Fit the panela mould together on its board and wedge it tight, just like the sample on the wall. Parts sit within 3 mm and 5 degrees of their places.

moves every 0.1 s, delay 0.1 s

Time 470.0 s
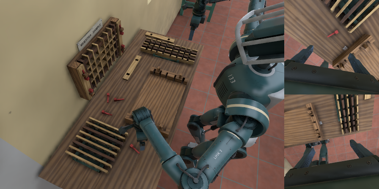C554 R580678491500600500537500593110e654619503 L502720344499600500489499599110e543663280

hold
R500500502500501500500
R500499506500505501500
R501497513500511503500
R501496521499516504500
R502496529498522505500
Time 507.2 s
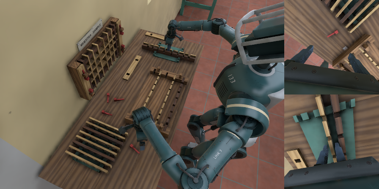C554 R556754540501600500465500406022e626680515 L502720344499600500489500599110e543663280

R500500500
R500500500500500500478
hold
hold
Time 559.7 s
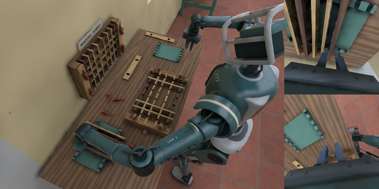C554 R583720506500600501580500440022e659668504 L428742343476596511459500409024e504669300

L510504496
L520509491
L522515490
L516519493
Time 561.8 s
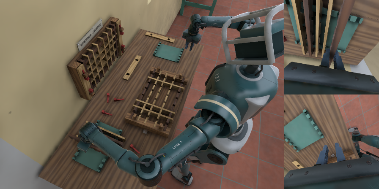C554 R583720506500600501580500440022e659668504 L435730340476596512457500410013e509667291

L530466518500532500500
L536484522500538500500
L539496524500541499500
L541499524500542499500
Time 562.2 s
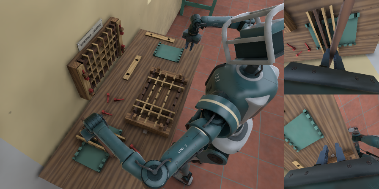C554 R583720506500600501580500440022e659668504 L448718348483596521421499439013e513664286

L541500524500543500500
L541500523500542500500e499498500
L540500522500542499500e497498502
L540500522500542499500e495499505
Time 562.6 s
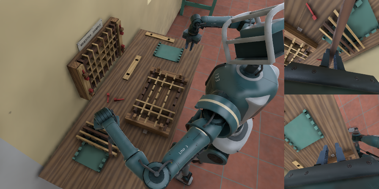C554 R583720506500600501580500440022e659668504 L465718357498597526400499495013e514664285

L540500522500542500500e493500507
L541500522500541500500e491500509
L540500521500541499500e489500512
L539500520500541499500e488501515
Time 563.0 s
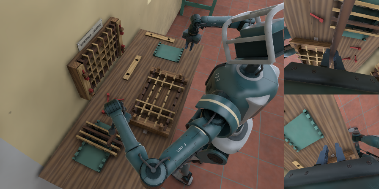C554 R583721506500600501580500440022e659667504 L482718366512597522415499552013e512663287

L540500520500542499500e486500517
L540499520501542500500e486500520
L538499520501541500500e485500524
L538500519500541500500e483500528
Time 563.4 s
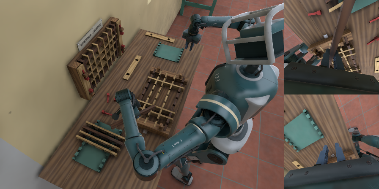C554 R583720506500600501580500440022e659668504 L498718374523597511460499592013e507663294

L537501519500541500500
L537503519500541500500
L533512516500536499500
L526523513500529499500
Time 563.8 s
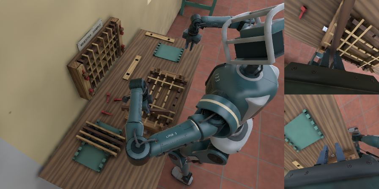C554 R583720506500600501580500440022e659668504 L514719382525597496517500599013e500664307

L516532508500518500500
L507537504500508500500
L502538501
L500534500
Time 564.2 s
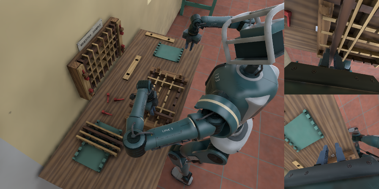C554 R583720506500600501580500440022e659668504 L519732385524597490539500592013e497669316

L500520500e500504502
L500507500
hold
hold
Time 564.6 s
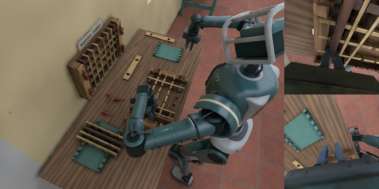C554 R583720506500600501580500440022e659668504 L519740385524597490539500592013e497672317

L500501500
L500504500
L500507500
L500509500
L500509500
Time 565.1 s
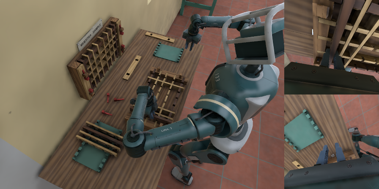C554 R583720506500600501580500440022e659668504 L519741385524597490539500592013e497673317

L500509500
L500508500
L499506501
L500505500
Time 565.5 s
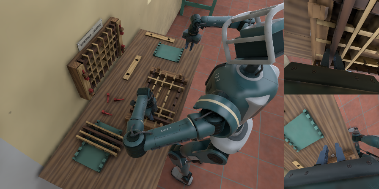C554 R583720506500600501580500440022e659668504 L519745385524597490539500592013e497674318

L500504499
L501506499
L500507500
L500509500
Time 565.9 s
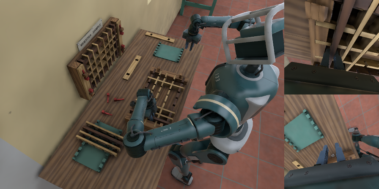C554 R583720506500600501580500440022e659668504 L519747385524597490539500592013e497675318

L500508500
L500505500
hold
hold
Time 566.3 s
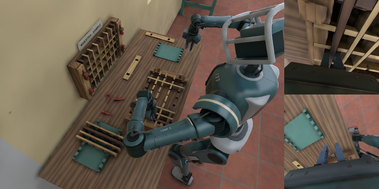C554 R583720506500600501580500440022e659668504 L519750385524597490539500592013e497676319

L500501500500500500510
L500501500500500500507
hold
hold
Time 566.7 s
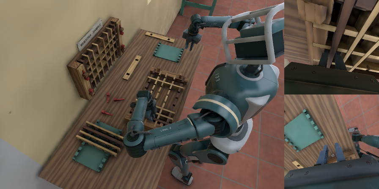C554 R583720506500600501580500440022e659668504 L519750385524597490539500592020e497676319

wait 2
L500485500
L498470500500498500500
L489460496500489501500
L479461492500478502500
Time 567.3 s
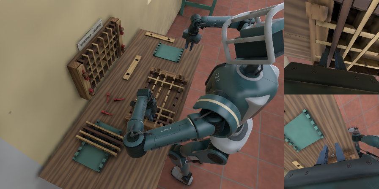C554 R583720506500600501580500440022e659668504 L519744385524597490538500593020e497674317

L470473489501468503500
L466487487500464503500
L463497486500462503500
L463500486499461503500
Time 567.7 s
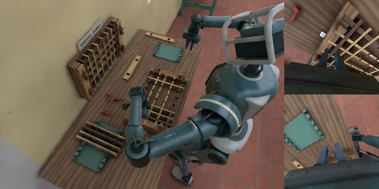C554 R583720506500600501580500440022e659668504 L508733381522598501498500600020e501669306

L463501485499461503500
L463501485499462503500e509494483
L462501484498461503500
L462500485497461503500
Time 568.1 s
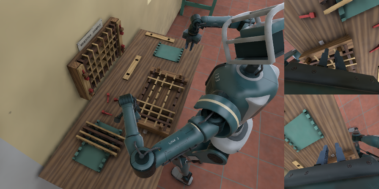C554 R583720506500600501580500440022e659668504 L493733375515598510445500584020e505667298

L463500484497462502500
L463500484497462502500
L463500484497462502500
L463500483497461501500
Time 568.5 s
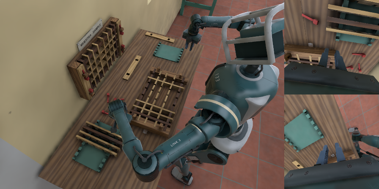C554 R583720506500600501580500440022e659668504 L477733368506599512409500542020e507667295

L463500483496461501500
L464500483496462500500
L463500483497462500500e493497510
L464501483497462499500
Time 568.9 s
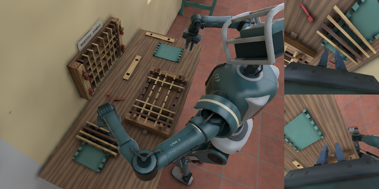C554 R583720506500600501580500440022e659668504 L461733361499600509401500487020e506667296

L464500483497461499500
L465501483497461499500
L464504483497461498500
L466509484497463498500
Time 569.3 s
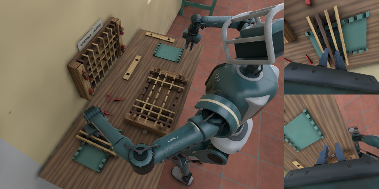C554 R583720506500600501580500440022e659668504 L446733354498600504423501436020e502667302

L474518488498471498500
L483523492499482499500
L492517496499491500500
hold
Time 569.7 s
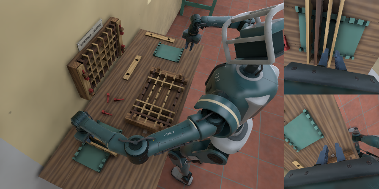C554 R583720506500600501580500440022e659668504 L435739349500600501456501410020e499670311

hold
L500500500
L502501499
L511504495
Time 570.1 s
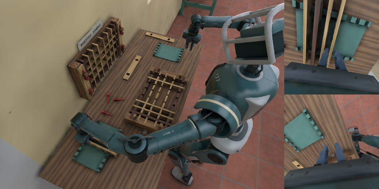C554 R583720506500600501580500440022e659668504 L435741349500600500459500409020e498671312

L521508490
L525514488
L522518490
L513523494
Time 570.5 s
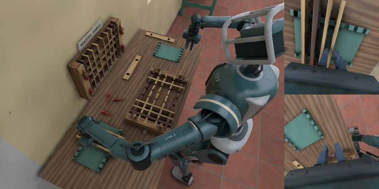C554 R583720506500600501580500440022e659668504 L441744345499600500458500409020e502671304

L505523498
L501515500
L500505500
hold
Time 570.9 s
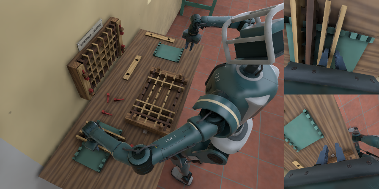C554 R583720506500600501580500440022e659668504 L445753344500600500458500409020e503673303

L500500500500500500480
hold
hold
hold
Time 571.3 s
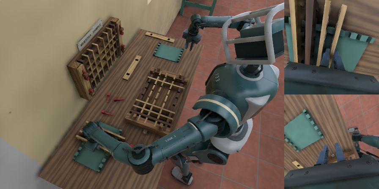C554 R583720506500600501580500440022e659668504 L445753344500600500459500409010e503673303

hold
hold
L500485500
L500468501
L501452502
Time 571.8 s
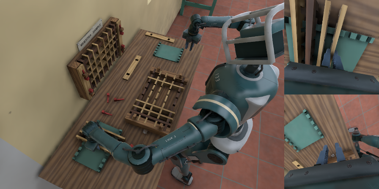C554 R583720506500600501580500440022e659668504 L445751344500600500458500409009e503672302

L506445506
L520452517
L535467529
L545483537e502492495
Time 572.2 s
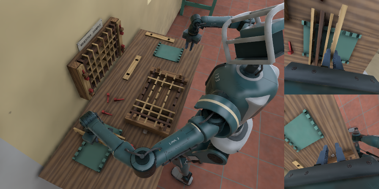C554 R583720506500600501580500440022e659668504 L448731347499600500459500409009e505667297

L548494540500499499500
L551500542
L551501543
L551500543
